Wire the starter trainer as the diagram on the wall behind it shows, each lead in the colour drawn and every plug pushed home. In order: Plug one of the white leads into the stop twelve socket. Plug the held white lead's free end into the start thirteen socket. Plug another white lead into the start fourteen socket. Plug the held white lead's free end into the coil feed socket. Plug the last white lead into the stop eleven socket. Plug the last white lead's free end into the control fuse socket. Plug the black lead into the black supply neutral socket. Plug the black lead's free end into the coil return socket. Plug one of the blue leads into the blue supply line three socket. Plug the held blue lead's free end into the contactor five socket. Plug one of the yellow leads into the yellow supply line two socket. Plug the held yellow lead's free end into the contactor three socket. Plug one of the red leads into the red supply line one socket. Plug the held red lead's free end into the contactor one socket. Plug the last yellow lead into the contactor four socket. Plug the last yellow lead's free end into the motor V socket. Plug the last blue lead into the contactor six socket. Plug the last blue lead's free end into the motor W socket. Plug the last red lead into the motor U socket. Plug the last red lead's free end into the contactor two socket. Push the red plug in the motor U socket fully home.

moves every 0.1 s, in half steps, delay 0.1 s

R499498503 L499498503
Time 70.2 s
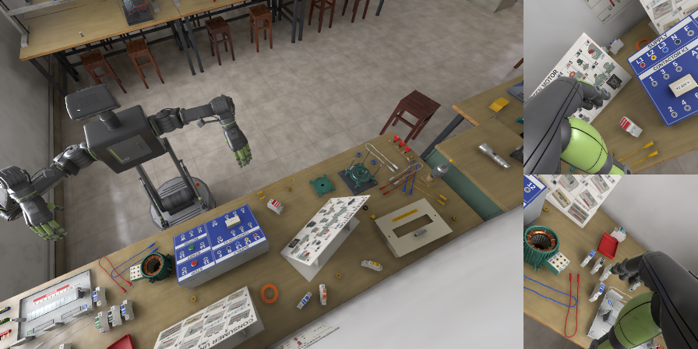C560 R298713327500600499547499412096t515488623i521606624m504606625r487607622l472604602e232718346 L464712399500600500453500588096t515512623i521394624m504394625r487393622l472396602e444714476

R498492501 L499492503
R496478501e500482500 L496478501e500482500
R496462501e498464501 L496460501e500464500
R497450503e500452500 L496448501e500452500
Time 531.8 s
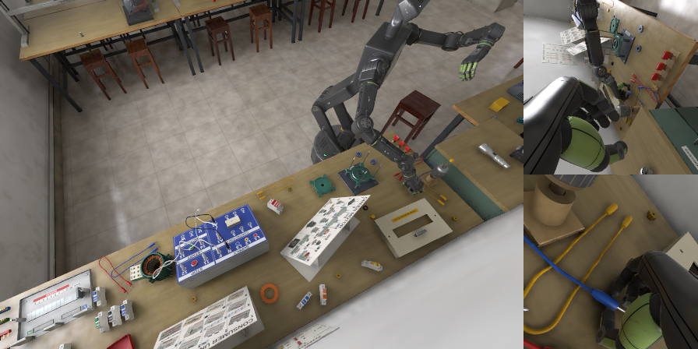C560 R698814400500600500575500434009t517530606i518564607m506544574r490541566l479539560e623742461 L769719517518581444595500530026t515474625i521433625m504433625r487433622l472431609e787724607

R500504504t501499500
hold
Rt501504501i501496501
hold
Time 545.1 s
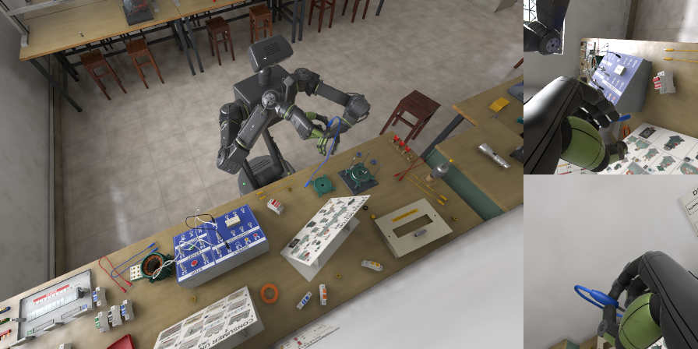C560 R544656378597524496496500400000t518536606i519556607m506545563r490543556l478542551e451698379 L558719399496581442600500494026t515474625i521433625m504433625r487433622l472431609e607724475

B490435482
B490437483
B491439484
B492442485
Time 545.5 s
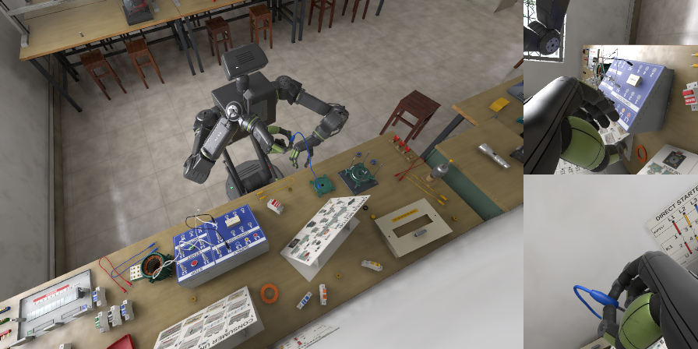C560 R512656364597524491491500400000t518536606i519556607m506545563r490543556l478542551e420698370 L527719384493581442599500489026t515474625i521433625m504433625r487433622l472431609e580724458

B492446486
B492450487
B493455488
B494461489
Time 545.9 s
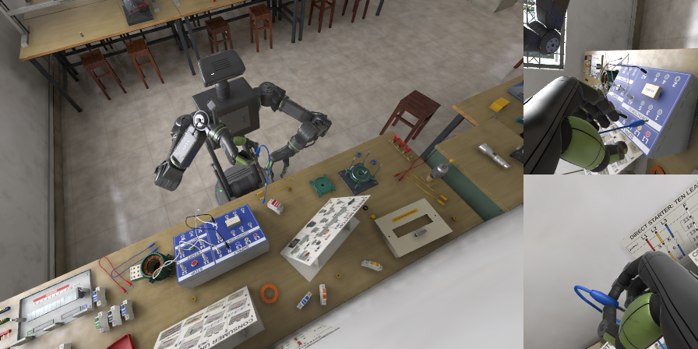C560 R486656354596524487487500401000t518536606i519556607m506545563r490543556l478542551e395698364 L502719374491581442599500485026t515474625i521433625m504433625r487433622l472431609e559724446

B495467491
B497473493
B498480495
B498487497
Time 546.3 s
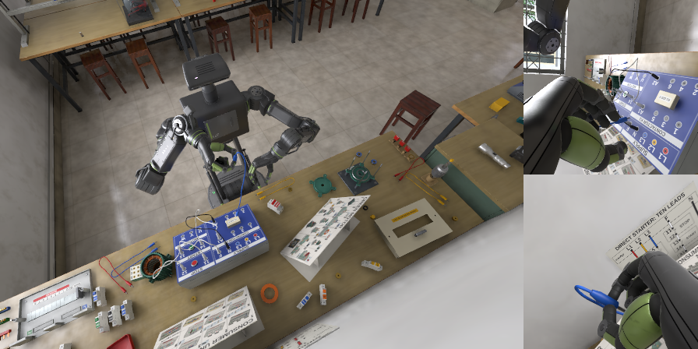C560 R472656349596524485485500401000t518536606i519556607m506545563r490543556l478542551e381698361 L489719369490581443598500483026t515474625i521433625m504433625r487433622l472431609e546724439

hold
hold
hold
hold
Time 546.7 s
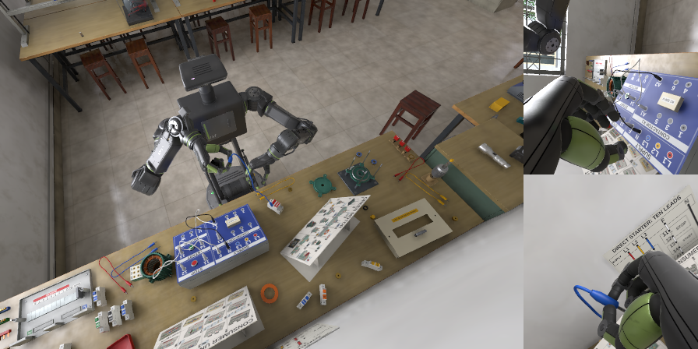C560 R472656349596524485485500401000t518536606i519556607m506545563r490543556l478542551e379698361 L488719369490581442598500482026t515474625i521433625m504433625r487433622l472431609e545724439

hold
hold
hold
hold
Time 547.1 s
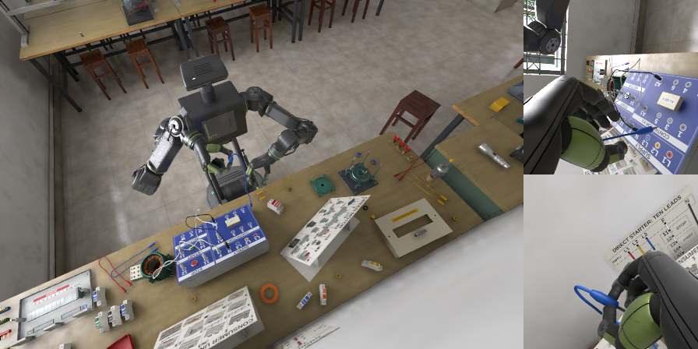C560 R471656349596524485484500401000t518536606i519556607m506545563r490543556l478542551e379698361 L487719368490581442598500482026t515474625i521433625m504433625r487433622l472431609e545724439

hold
hold
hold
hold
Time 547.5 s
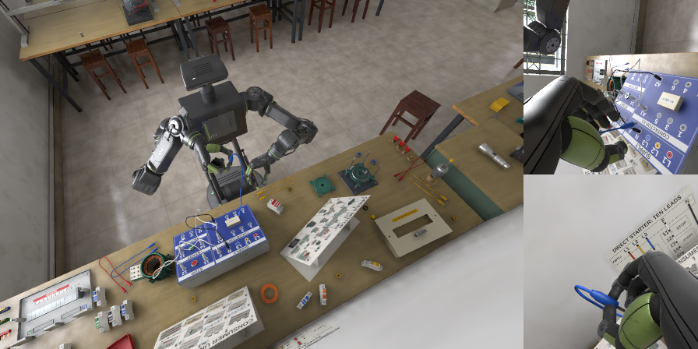C560 R471656349596524485484500401000t518536606i519556607m506545563r490543556l478542551e379698361 L488719368490581442598500482026t515474625i521433625m504433625r487433622l472431609e545724439

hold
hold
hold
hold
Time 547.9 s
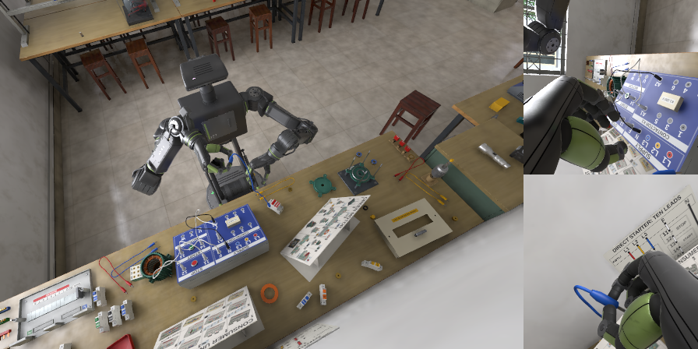C560 R471656349596524485485500401000t518536606i519556607m506545563r490543556l478542551e379698361 L488719368490581442598500482026t515474625i521433625m504433625r487433622l472431609e545724439

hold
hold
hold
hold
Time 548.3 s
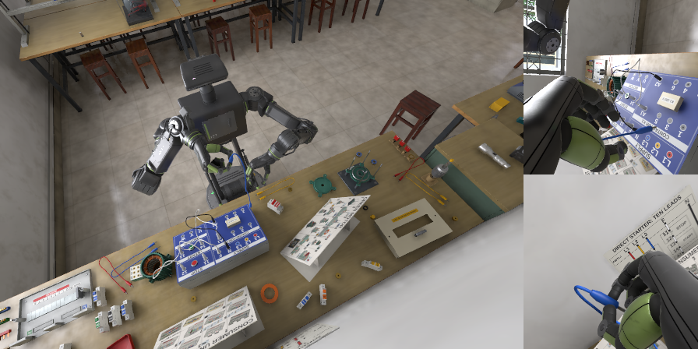C560 R471656349596524485485500401000t518536606i519556607m506545563r490543556l478542551e379698361 L488719368490581442598500482026t515474625i521433625m504433625r487433622l472431609e545724439

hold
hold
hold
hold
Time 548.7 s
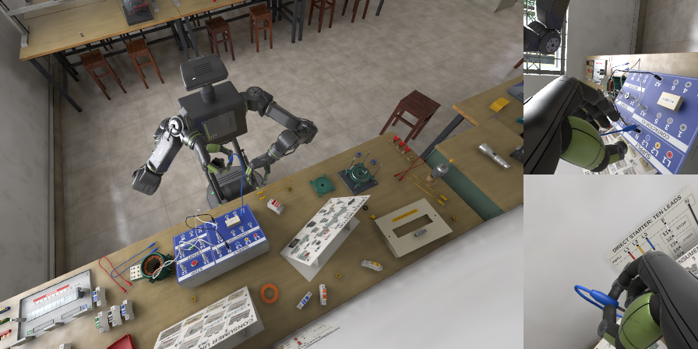C560 R471656349596524485485500401000t518536606i519556607m506545563r490543556l478542551e379698361 L488719368490581442598500482026t515474625i521433625m504433625r487433622l472431609e545724439

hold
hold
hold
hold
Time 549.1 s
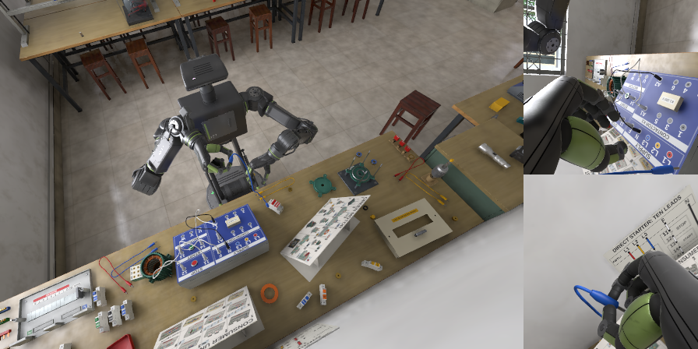C560 R471656349596524485485500401000t518536606i519556607m506545563r490543556l478542551e379698361 L488719368490581442598500482026t515474625i521433625m504433625r487433622l472431609e545724439

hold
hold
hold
Rt503509496i502490494
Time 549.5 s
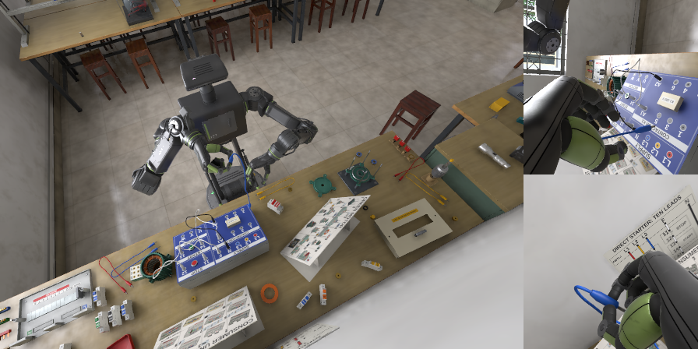C560 R471656349596524485485500401000t518536606i519556607m506545563r490543556l478542551e379698361 L488719368490581442598500482026t515474625i521433625m504433625r487433622l472431609e545724439

hold
hold
hold
hold
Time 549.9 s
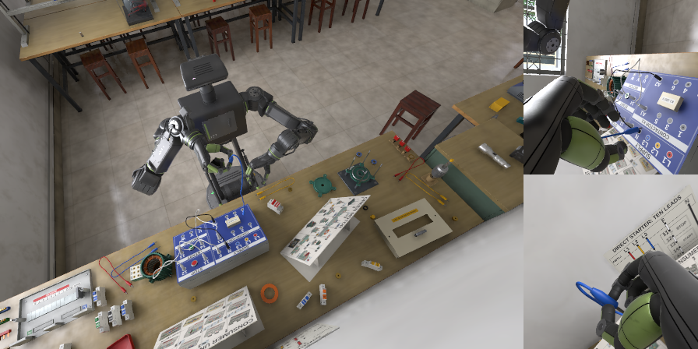C560 R471656349596524485485500401000t520535606i519556607m506545563r490543556l478542551e379698361 L488719368490581442598500482026t515474625i521433625m504433625r487433622l472431609e545724439

hold
hold
hold
hold
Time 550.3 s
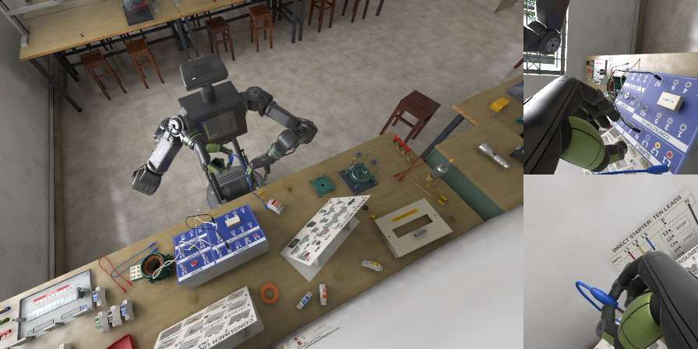C560 R471656349596524485485500401000t520535606i519556607m506545563r490543556l478542551e379698361 L488719368490581442598500482026t515474625i521433625m504433625r487433622l472431609e545724439

hold
hold
hold
hold
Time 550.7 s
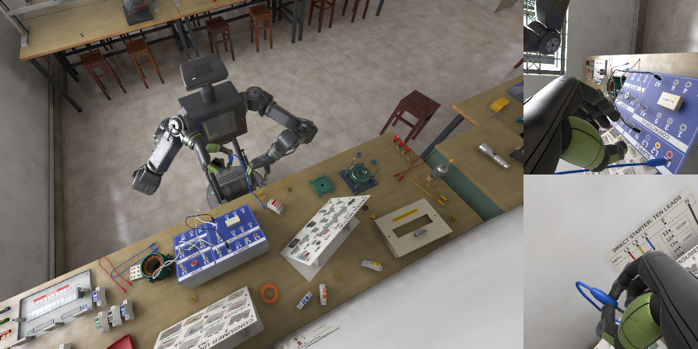C560 R471656349596524485485500401000t520535606i519556607m506545563r490543556l478542551e379698361 L488719368490581442598500482026t515474625i521433625m504433625r487433622l472431609e545724439

hold
hold
hold
Rt500510495
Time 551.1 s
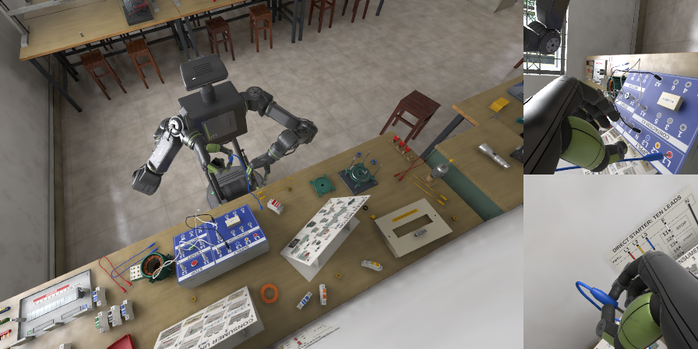C560 R471656349596524485485500401000t520535606i519556607m506545563r490543556l478542551e379698361 L488719368490581442598500482026t515474625i521433625m504433625r487433622l472431609e545724439

hold
hold
hold
hold
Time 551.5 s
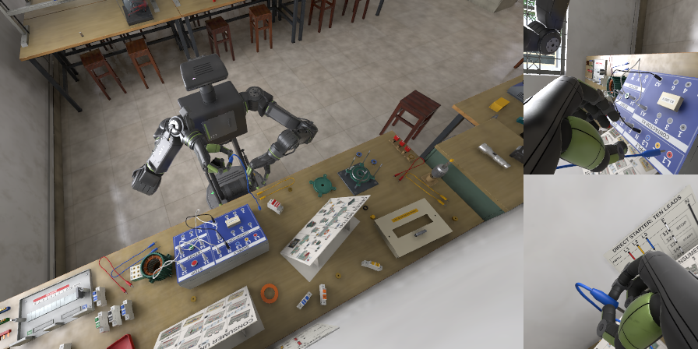C560 R471656349596524485485500401000t519535606i519556607m506545563r490543556l478542551e379698361 L488719368490581442598500482026t515474625i521433625m504433625r487433622l472431609e545724439

hold
hold
hold
hold
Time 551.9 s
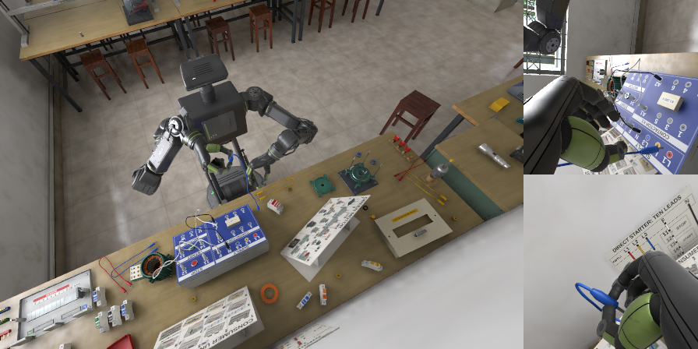C560 R471656349596524485485500401000t519535606i519556607m506545563r490543556l478542551e379698361 L488719368490581442598500482026t515474625i521433625m504433625r487433622l472431609e545724439

hold
hold
hold
hold
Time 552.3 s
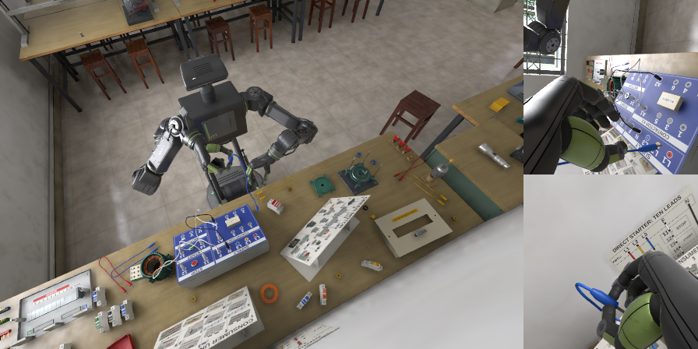C560 R471656349596524485485500401000t519535606i519556607m506545563r490543556l478542551e379698361 L488719368490581442598500482026t515474625i521433625m504433625r487433622l472431609e545724439

hold
hold
L497534482496500500500
L496570461491500499500
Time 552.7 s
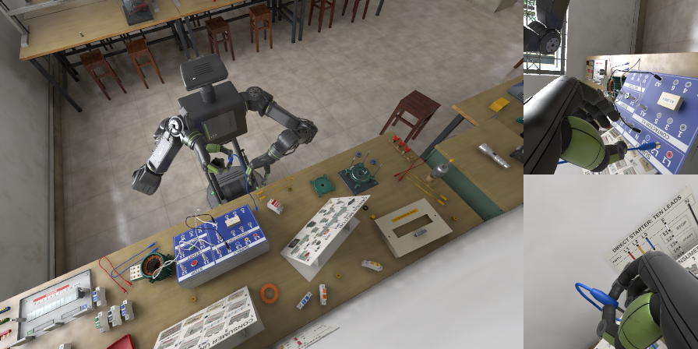C560 R471656349596524485485500401000t519535606i519556607m506545563r490543556l478542551e379698361 L487721367490580441598500482026t515474625i521433625m504433625r487433622l472431609e545726439

L495582453491500499500
L493574453491500499500
L493558458493500498500
L494542462
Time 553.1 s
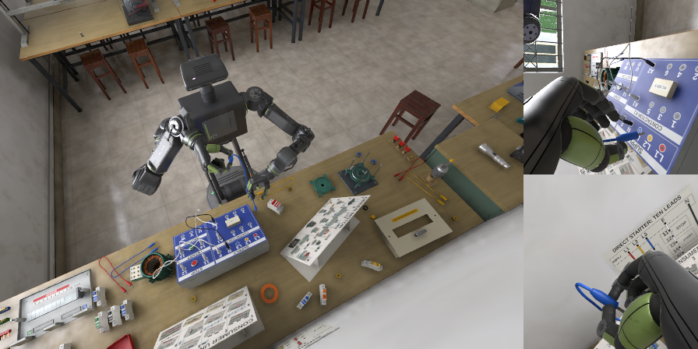C560 R471656349596524485484500401000t519535606i519556607m506545563r490543556l478542551e379698361 L486738356490577437598498482026t515474625i521433625m504433625r487433622l472431609e541735438

L494526462497498499500
L494516466
L495506481
hold
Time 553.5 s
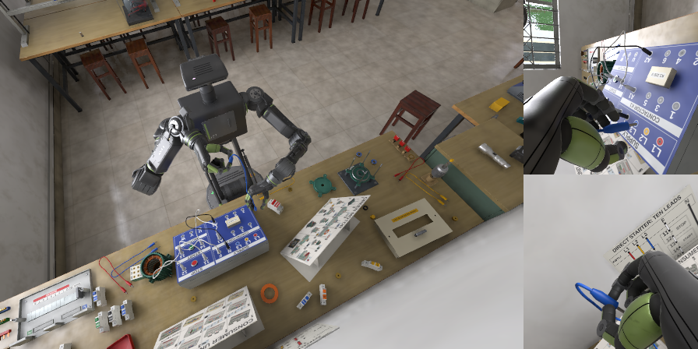C560 R471656349596524485484500401000t519535606i519556607m506545563r490543556l478542551e379698361 L485742349491577437598498483026t515474625i521433625m504433625r487433622l472431609e538736435

hold
hold
hold
hold
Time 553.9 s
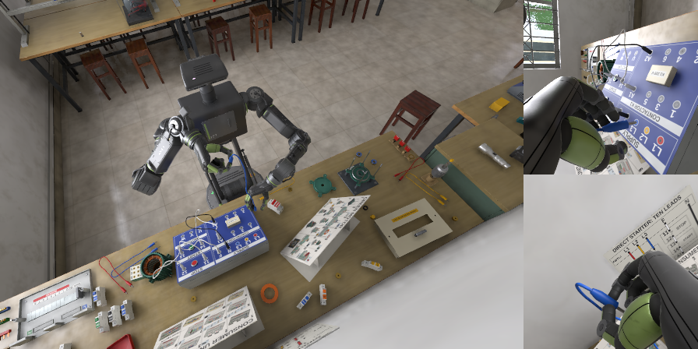C560 R471656349596524485485500401000t519535606i519556607m506545563r490543556l478542551e379698361 L485742349491577436599498483026t515474625i521433625m504433625r487433622l472431609e538736434

hold
L499496503
hold
hold
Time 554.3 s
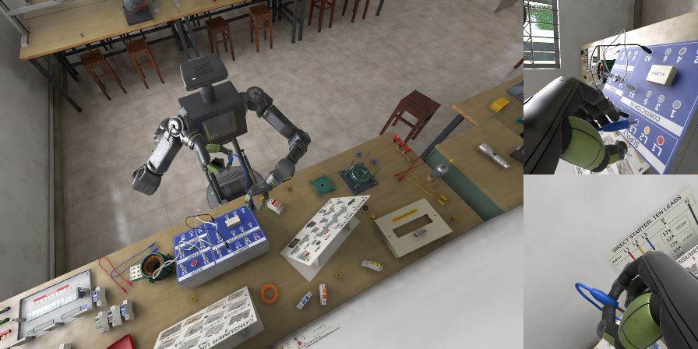C560 R471656349596524485485500401000t519535606i519556607m506545563r490543556l478542551e379698361 L485742349491577436599498483026t515474625i521433625m504433625r487433622l472431609e538736434

L499498503
hold
hold
hold
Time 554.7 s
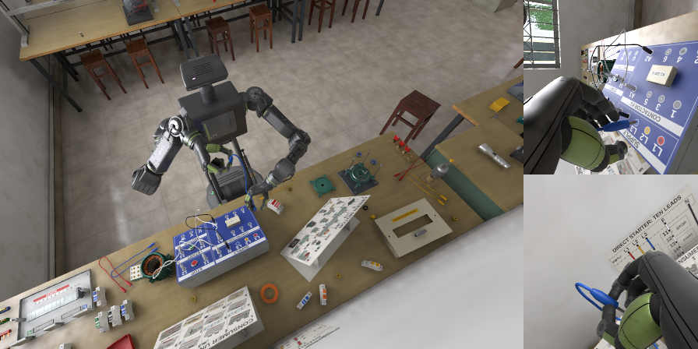C560 R471656349596524485484500401000t519535606i519556607m506545563r490543556l478542551e379698361 L485742349491577436599498483026t515474625i521433625m504433625r487433622l472431609e538736434

hold
hold
hold
L491500499
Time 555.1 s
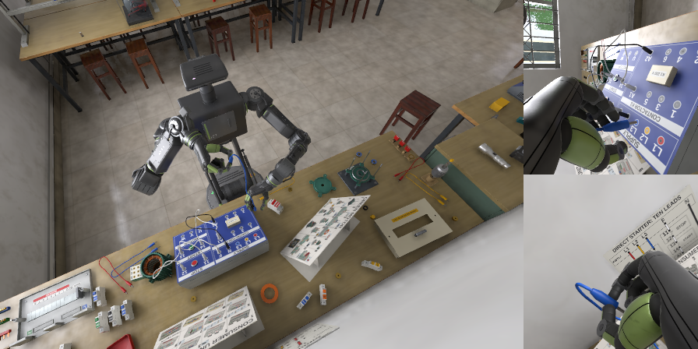C560 R471656349596524485485500401000t519535606i519556607m506545563r490543556l478542551e379698361 L485742349491577436599498483026t515474625i521433625m504433625r487433622l472431609e537736434

L484500497
L487500499
L494498500
hold
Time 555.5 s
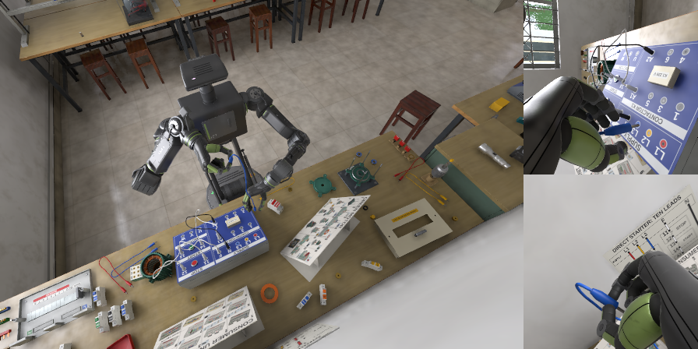C560 R471656349596524485484500401000t519535606i519556607m506545563r490543556l478542551e379698361 L483742348491577437599498483026t515474625i521433625m504433625r487433622l472431609e536736433

hold
hold
hold
Lt500494500i500505500m500505500r500506500l500505500
Rt500509496
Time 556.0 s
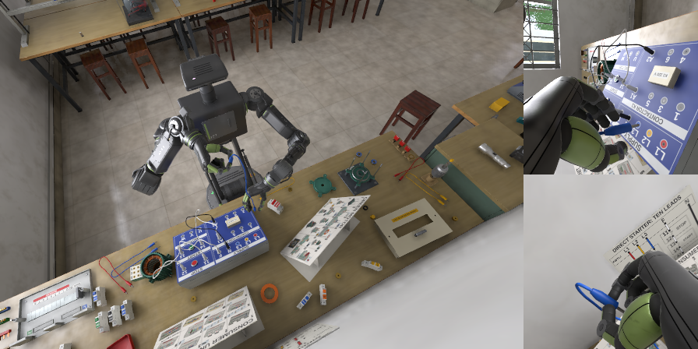C560 R471656349596524485485500401000t519535606i519556607m506545563r490543556l478542551e379698361 L483742348491577436599498483025t515473625i521433625m504433625r487433622l472431609e536736433

Lt500494500i500505500m500505500r500506500l500505500
Lt500495500i500505500m500505500r500506500l500505500
Lt500495500i500505500m500505500r500506500l500505500
Lt500495500i500506500m500505500r500506500l500505500
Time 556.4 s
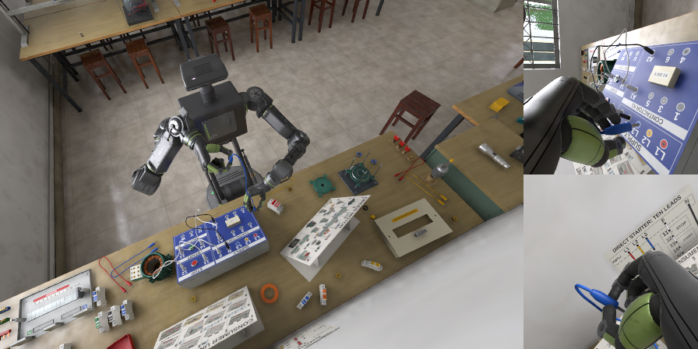C560 R471656349596524485485500401000t518535606i519556607m506545563r490543556l478542551e379698361 L483742348491577436599498483011t515466625i521440626m504440625r487441622l472438609e536736433

Lt500495500i500506500m500505500r500506500l500505500
Lt500500499i499501499m500505500r500505500l500505500
Lm500505500l500505500
Lt501492497i499506498m500501499r500503499l500505500
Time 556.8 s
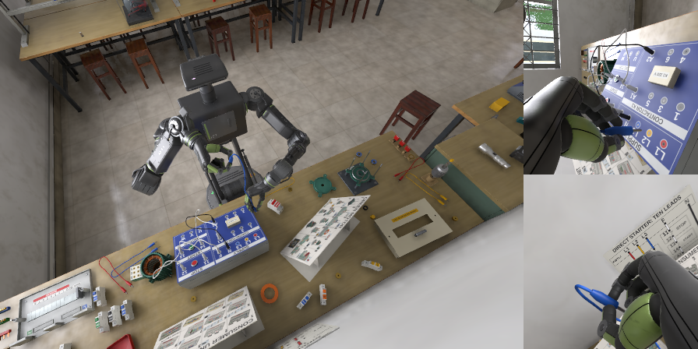C560 R471656349596524485485500401000t518535606i519556607m506545563r490543556l478542551e379698361 L483742348491577436599498483006t514465625i521442626m504446626r487448622l472444609e536736433

Lt502483495i500510497m500501498
Lt502481494i500512497m500501498
Lr500501500
hold
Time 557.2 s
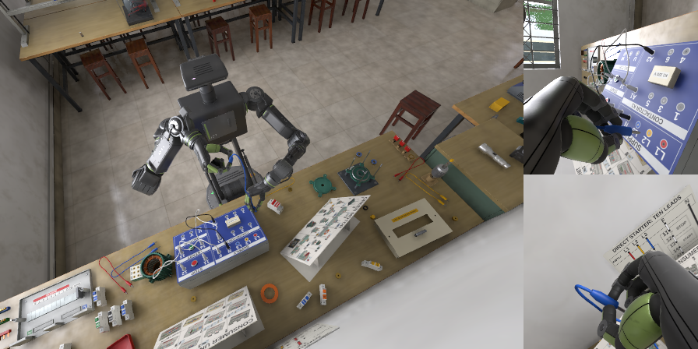C560 R471656349596524485485500401000t518535606i519556607m506545563r490543556l478542551e379698361 L483742348491577436599498483001t513460623i522441626m504447624r487450621l472448609e536736433

hold
hold
hold
hold
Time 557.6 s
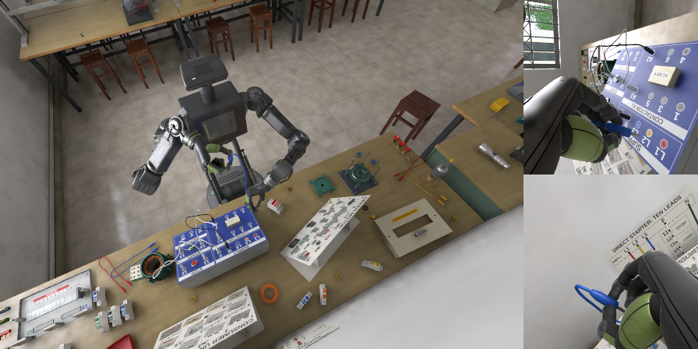C560 R471656349596524485485500401000t518535606i519556607m506545563r490543556l478542551e379698361 L483742348491577436599498483000t513459623i523441627m504447624r487451621l472448609e536736433

R471530498509482507500
R443560492518462514500 L496498501
R427574487522454517500 L479498489498502501500
R427576487521452516500 L460498479495502504500
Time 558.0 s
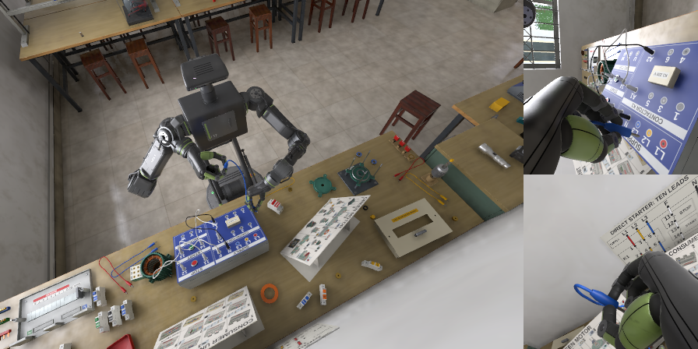C560 R464665348595531504501508400000t518535606i519556607m506545563r490543556l478542551e371704361 L483742348491577436599498483000t513459623i523441627m504447624r487451621l472448609e536736433

R429582488520452514500 L452498475495500504500
R432586489519452512500 L456502474495500504500
R433590491516454509500 L458504473493502505500
R433594491515458505500 L460508474493502505500e473502480
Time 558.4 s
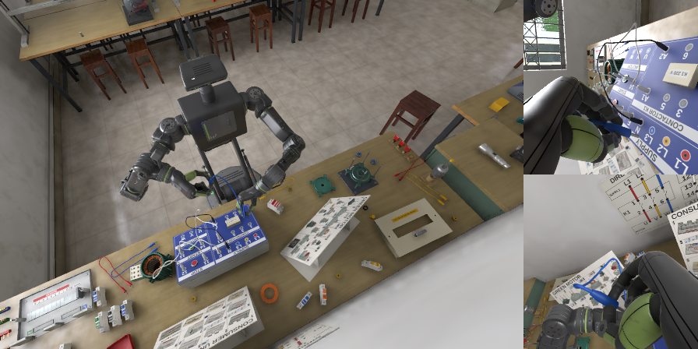C560 R446687347582537545537526411000t518535606i519556607m506545563r490543556l478542551e353722366 L471743341487574433598500482000t513459623i523441627m504447624r487451621l472448609e529737427

R433598491512464504500 L462510472493500505500
R433600493507468502500 L463512471493500505500
R434602495502474499500 L466522472493502505500
R437602496497480499500 L472526472491502505500
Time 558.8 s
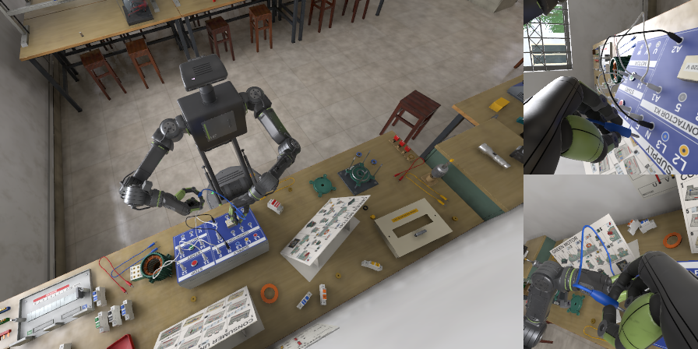C560 R431709345568534565557532424000t518535606i519556607m506545563r490543556l478542551e343734374 L463747334484570431598503481000t513459623i523441627m504447624r487451621l472448609e523739423

R437604496493488498500 L480532471492502507500
R439604497489494498500 L488536473492502507500
R442606499482500498500 L493538475491500505500
R442606500478506498500 L497538480493500505500
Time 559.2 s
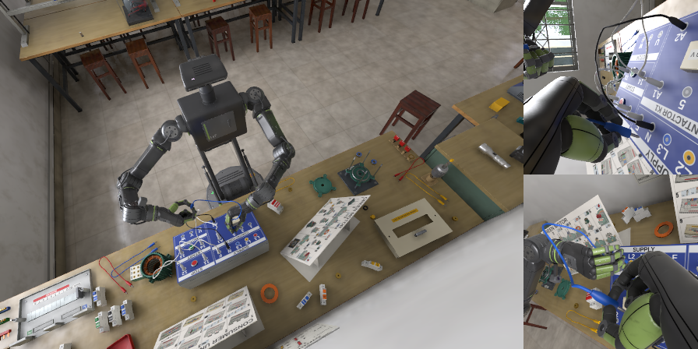C560 R417731344565537566561524425000t518535606i519556607m506545563r490543556l478542551e331742387 L459755327480565427598506479000t513459623i523441627m504447624r487451621l472449609e517743422

R448602503475512497500e458538576 L503534484495500504500
R452598503475516497500e478558577 L504528488
R455602504471518498500e489570583 L505522492496500501500
R453606505467522498500 L506518493
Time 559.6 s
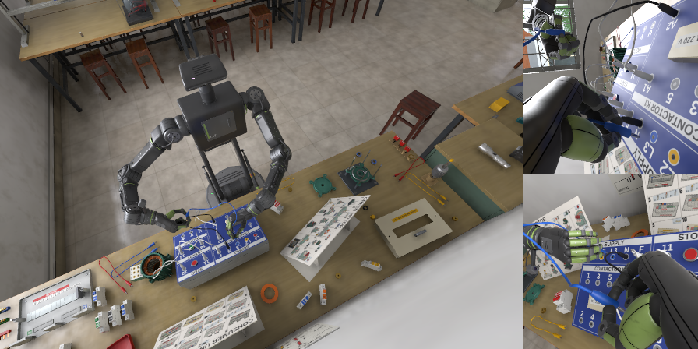C560 R406754344573547550553507416000t518535606i519556607m506545563r490543556l478542551e325753404 L460761323479563425597507479000t513459623i523441627m504447624r487451621l472449609e514746422

R464578505474518499500 L503512497
R484534504
Rt501511494
L503498503
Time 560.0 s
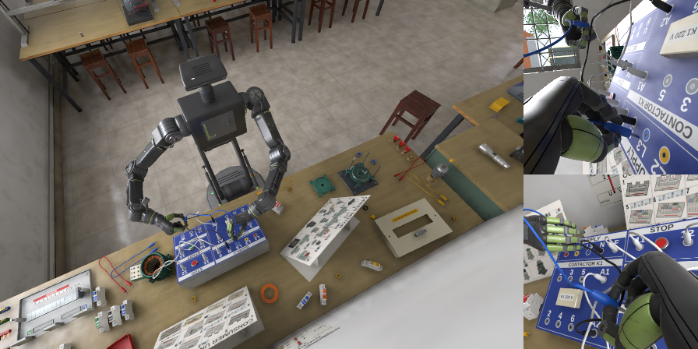C560 R402764343577551538546497411000t518536606i519556607m506545563r490543556l478542551e325760414 L460763323479563425597508479000t513459623i523441627m504447624r487451621l472449609e513747422

R501496504501500502500
hold
hold
L501496504
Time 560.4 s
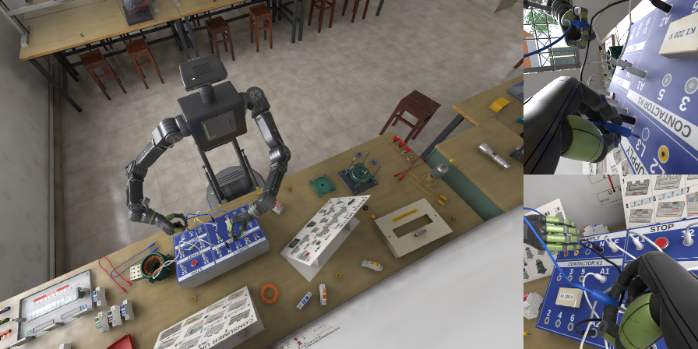C560 R401764344577552538546497411000t518536606i519556607m506545563r490543556l478542551e325759414 L460763323479563425597508479000t513459623i523441627m504447624r487451621l472449609e513747422

hold
hold
L501502502505502507500
L502506499509504514500
R501498502 L501508497508504510500
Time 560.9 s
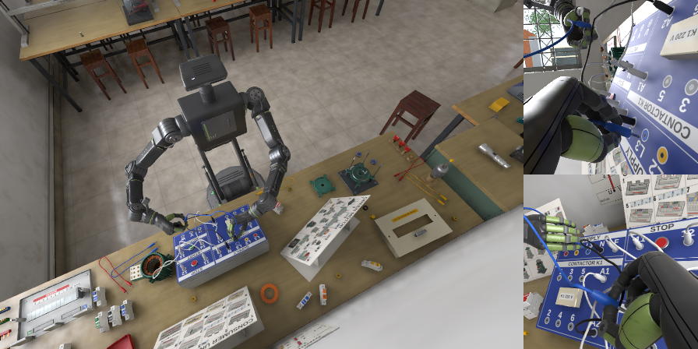C560 R402764344577552538546497411000t518536606i519556607m506545563r490543556l478542551e325759414 L460764323474564428597513478000t513459623i523441627m504447624r487451621l472449609e512747421

L504506499504502505500
L502504499
L503504501
hold
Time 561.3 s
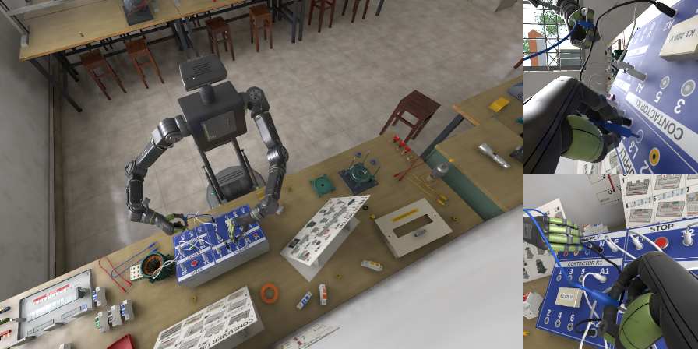C560 R402764343577552538546497411000t518536606i519556607m506545563r490543556l478542551e325759414 L460766322472565429596516477000t513459623i523441627m504447624r487451621l472449609e510747420

hold
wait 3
L503498501
hold
hold
